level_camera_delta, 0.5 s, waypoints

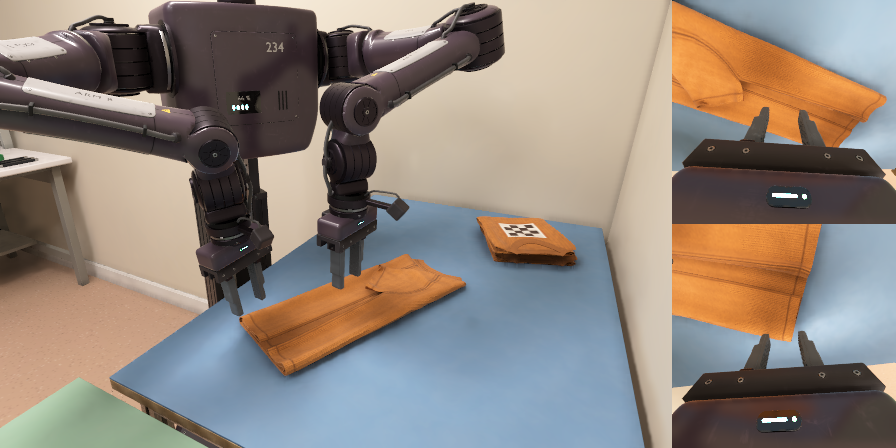R -151 376 598, 11 99 7, -61 12 -78, 40. L 17 348 634, -2 100 5, -59 3 -80, 42. Base. Camera 431, 0 37 93, 100 0 0

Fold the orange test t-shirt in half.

R501505500 L454507420505503498500 B500500500
